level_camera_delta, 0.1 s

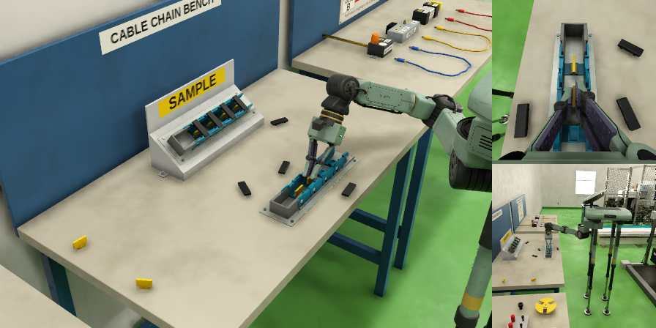R 179 883 1271, -34 82 -47, -81 0 58, 4. Base. Camera 930, 0 56 83, 100 0 0

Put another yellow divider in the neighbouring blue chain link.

R500504500500500500496 B500500500
